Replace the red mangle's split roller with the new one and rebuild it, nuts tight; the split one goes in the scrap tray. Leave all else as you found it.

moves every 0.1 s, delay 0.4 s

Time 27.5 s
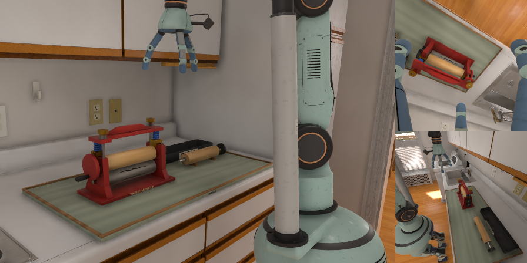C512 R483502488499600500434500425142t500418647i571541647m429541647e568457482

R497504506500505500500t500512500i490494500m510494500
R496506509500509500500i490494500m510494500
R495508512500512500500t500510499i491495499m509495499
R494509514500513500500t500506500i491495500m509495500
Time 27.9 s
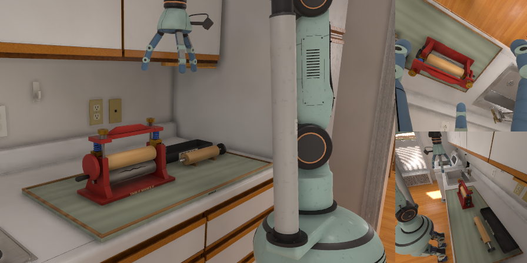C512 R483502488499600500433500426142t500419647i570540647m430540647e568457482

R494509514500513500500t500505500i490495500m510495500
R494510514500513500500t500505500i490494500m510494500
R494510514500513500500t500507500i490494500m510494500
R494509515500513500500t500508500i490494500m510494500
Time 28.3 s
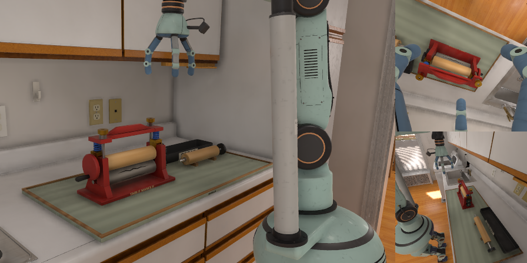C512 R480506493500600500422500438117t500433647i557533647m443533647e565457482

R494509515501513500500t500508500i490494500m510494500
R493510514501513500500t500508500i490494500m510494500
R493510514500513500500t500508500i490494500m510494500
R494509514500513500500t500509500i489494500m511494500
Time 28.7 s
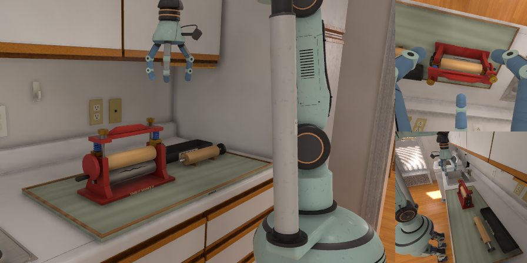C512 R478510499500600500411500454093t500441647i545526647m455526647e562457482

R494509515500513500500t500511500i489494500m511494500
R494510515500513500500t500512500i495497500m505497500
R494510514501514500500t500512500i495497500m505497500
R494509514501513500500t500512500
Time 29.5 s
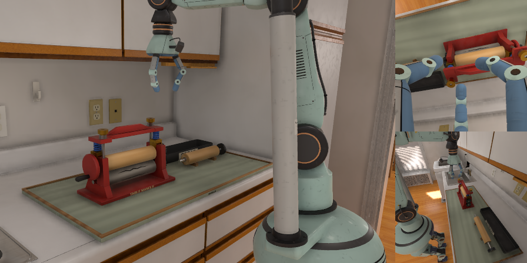C512 R473518512500600500400500492047t500466647i526515647m474515647e555459485

R494509514501513500500t500496503i512507505m488507505
R494510514501513500500
R493510514500513500500
R494509515500513500500
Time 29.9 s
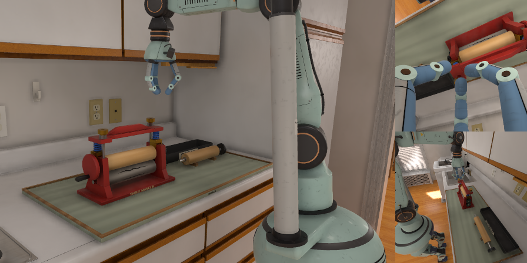C512 R470522518500600500401500512019t500477644i513507642m487507642e551460487

R494509515500514500500
R494509514500513500500
R494510514500513500500
R494510514501513500500
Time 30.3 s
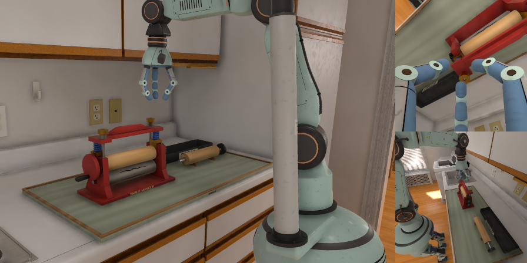C512 R467526525500600500405500532039t500472646i524514646m476514646e546461490

R494509514501513500500
R494509514500513500500
R494510515500513500500
R493510514500513501500
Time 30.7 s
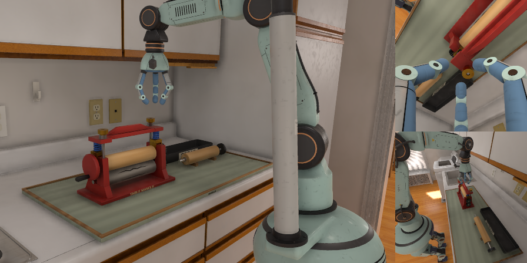C512 R465531531500600500414500550040t500472646i524514647m476514647e542463493

R494509513500512501500
R496507511500510500500
R497505508501507500500
R498502504501503500500
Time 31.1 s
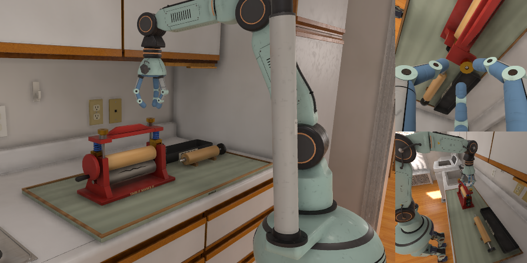C512 R462535537500600500425500566040t500472646i524514647m476514647e538466496

hold
hold
R501507500
R501515501
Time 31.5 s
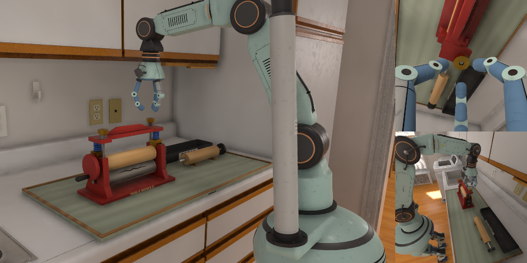C512 R460537541500600500433500574040t500472646i524514647m476514647e535467498

R500520501
R500522500t500505500i496498500m504498500
R500518500
R501512500t500505500i496497500m504497500
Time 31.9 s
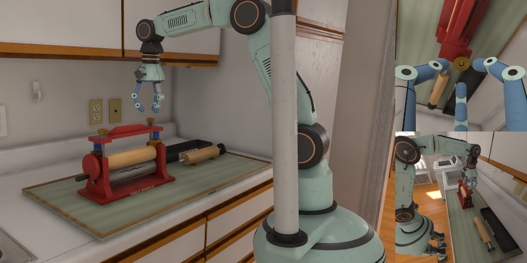C512 R461539541500600500433500574040t500472646i524514647m476514647e535467498

R501505500t500505500i496497500m504497500
R500501500t500505500i496497500m504497500
Rt500505500i495498500m505498500
Rt500501500i499500500m501500500
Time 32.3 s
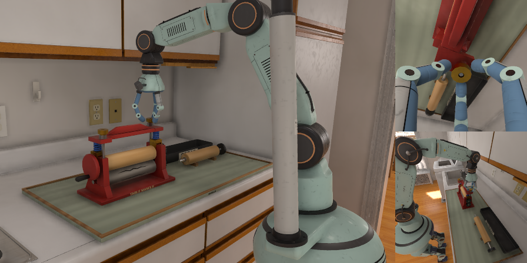C512 R461548541500600500433500574032t500476646i521512647m479512647e534468499

R500500500499497500500t500505497i493496496m508496496
R500500500499478500500t500510495i486492492m514492492
R500500500500457500500t500514493i482489489m519490489
R500499500500447501500t500511495i486490493m516493492
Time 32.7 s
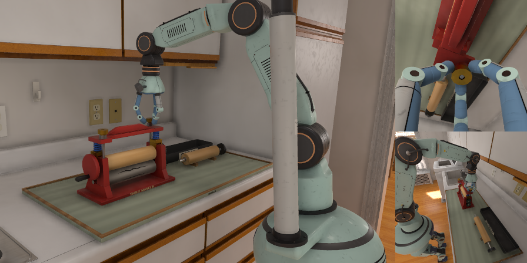C512 R461548541500600500433500574026t500480647i519511647m481510647e534468499

R500499500500446501500t500508497i491489495m514499495
R500499500500446500500t500509496i492485494m518502494
R499499500500446500500t500511495i493480492m520505493
R499499499500445501500t500512494i493476491m523506492
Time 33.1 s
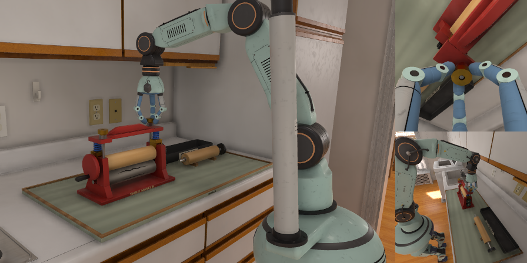C512 R461548541500600500408500539022t500482645i515513646m481505646e534468499

R500499499500444501500m522505492
R501499497500445500500i487482490m519502492
R502499497500446500500i484484490
R503499497500446500500
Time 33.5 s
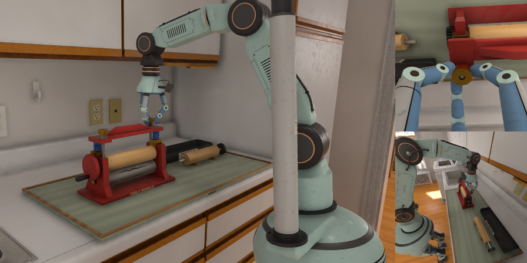C512 R460548542500600500412500452022t500482646i517512646m483505645e534468499

R503499498500445500500
R503499498500446500500
R504499499500446500500t500509496i487489493m512500495
R504499499500446500500t500503499i495496498m504500499
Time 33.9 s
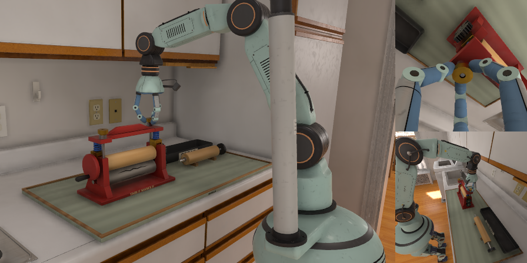C512 R460548541499600500475500403022t500482646i519510647m485507645e534468499

R503499500500449500500t500499500i501500500m499501500
R503500501500469500500t500497500i503501500m498502500
R502500501500489500500t500497500i504501500m498503500
hold
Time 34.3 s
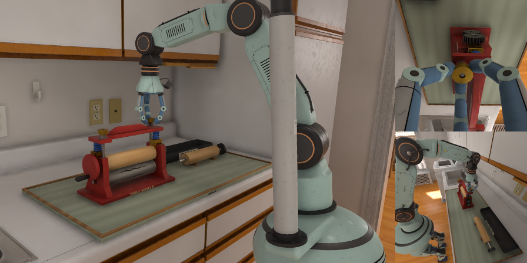C512 R460548541500600500553500415023t500481646i519511647m485507646e534468499

R501500500i501500500m500502499
hold
hold
R500500500500523500500
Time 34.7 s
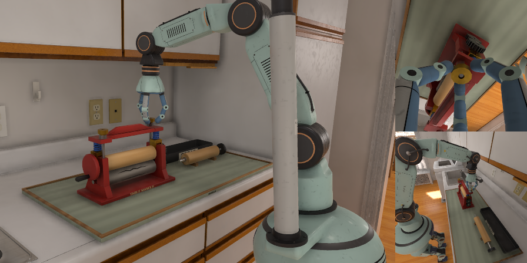C512 R461548541500600500575500434030t500477646i523512647m481509646e534468499

R500500500500547500500
R500500500500555500500
R500500500500556499500t500500499
R500500500500556499500m499501501
R500500500500556499500t500499500m498501501
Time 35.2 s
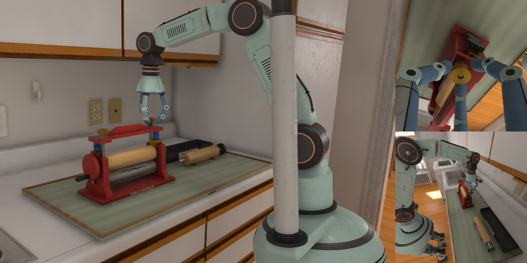C512 R461548541500600500557500418031t500477646i523512647m481510645e534468499

R500500501500555500500
R500500501500555500500
R500500500500556500500i500501500m499501500
R500500500500556499500t500499501i499501500
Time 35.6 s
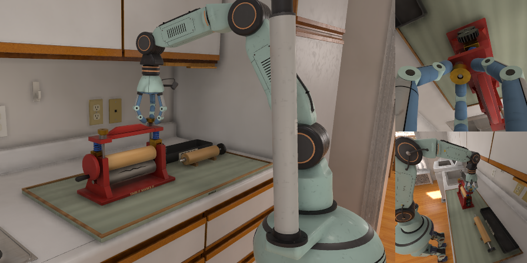C512 R461548541500600500477500403032t500477646i523512647m480511646e534468499

R500499500500555499500
R500500500500556499500
R500500500500555500500
R500500500500555500500
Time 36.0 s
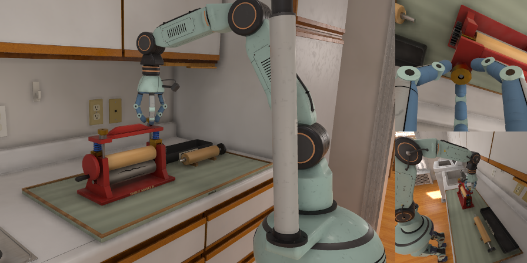C512 R461548541500600500413500451033t500476646i523512647m479512646e534468499

R501500500500556500500
R500500500500556499500
R500500500500557499500
R500500500501555500500
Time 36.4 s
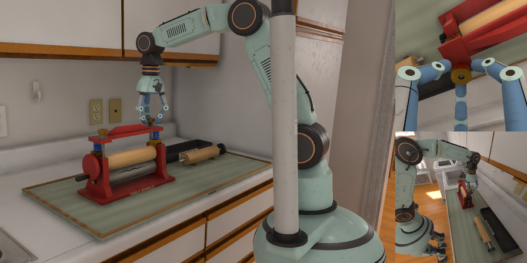C512 R461548541500600500405500532034t500475647i522513647m479512646e534468499

R500500500501556500500
R500499500500556500500
R500500500500556500500
R500500500500556499500
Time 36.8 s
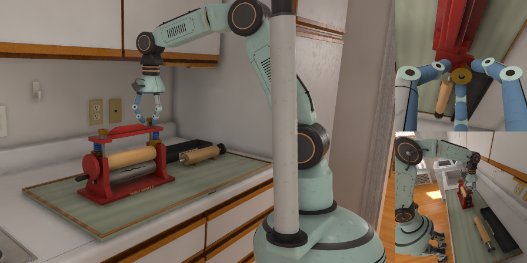C512 R461548541500600499451501587034t500475647i522513647m479512646e534468499

R500500500500556499500
R500500500500555500500
R500500500500556500500
R500500500500556500500t500506500i495497500m503498501
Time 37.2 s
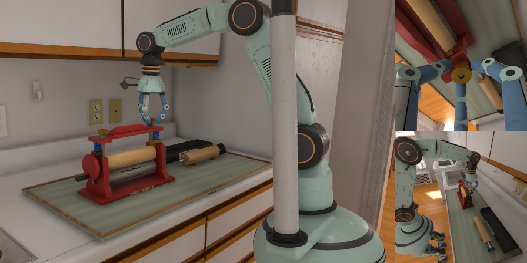C512 R461548541500600500542500591034t500475647i522513647m479512646e534468499

R500500500501556499500
R500500500501552499500t500506500i495497500m504498501
R500500500500533500500t500501500i495497500m505497500
Rt500500499i499500499m506497499
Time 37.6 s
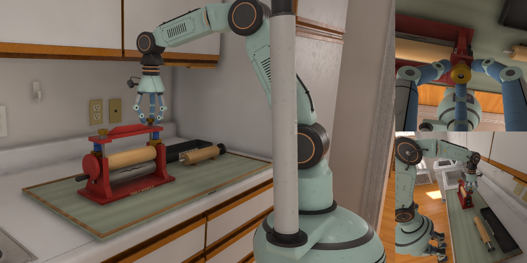C512 R461548541500600499595500531034t500475647i522513647m479512646e534468499

Rt500505498i496498498m504498498
Rt500511496i489494495m510495495
R500500500500496500500t500516493i483491491m516491491
R501500500500477500500t500516493i482490491m517491491
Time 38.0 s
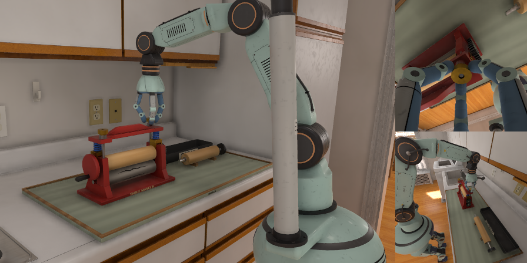C512 R461548541500600500596500471026t500479648i518510648m482510648e534468499

R501500500500456500500t500512495i487492493m513493493
R501499500500447500500t500512495i487491493m515494493
R501499500500444500500t500514494i485490492m517493492
R500500500500444501500t500515493i483489490m518492490
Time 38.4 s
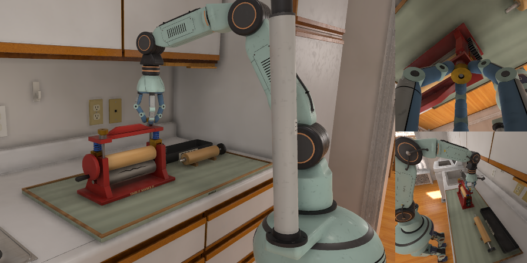C512 R461548541500600500597500478023t500480647i517510647m483509647e534468499

R500500500500444501500t500516493i483488490m519492490
R501499500500444500500
R500499500500444500500
R500500500499444500500
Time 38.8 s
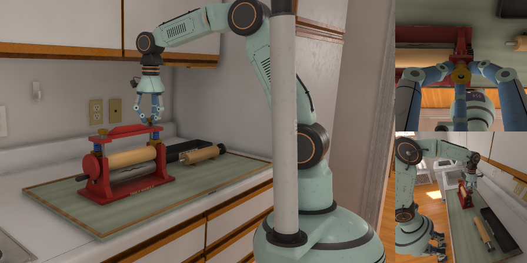C512 R461548541500600500585500553023t500481647i517510647m483508647e534468499

R500499500499444500500
R500499500500444500500
R500500500500445501500
R500499500500444501500
